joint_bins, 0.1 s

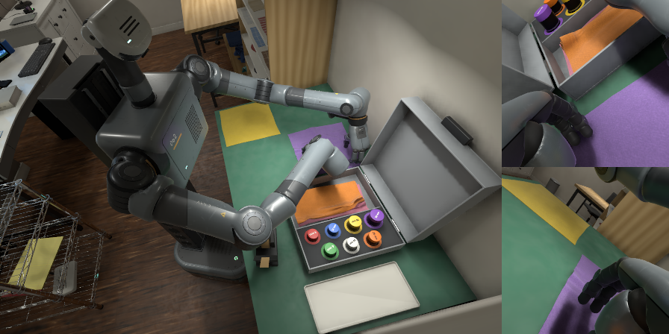R joints 65 20 -70 76 110 -55 -62, 485 163 783, -8 18 -98, -39 90 20, 49, tips 17 14 124, 27 79 125, 6 80 125, -13 40 67. L joints 39 35 -25 76 63 -81 -42, 636 224 783, -8 19 -98, -40 89 20, 50, tips 17 -13 124, 26 -79 124, 6 -80 124, -13 -40 67. Torso joints 591. Base. Camera 476 -449 1599, -22 55 -80, 97 19 -13

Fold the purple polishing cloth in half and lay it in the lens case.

128 129 128 129 128 128 129 150 128 131 128 128 128 128 128 128 128 128 128 128 128 128 128 128 128 128 128 142 128 128 128 127 131 128 128 128 128 128 128 128 128 128 128 128
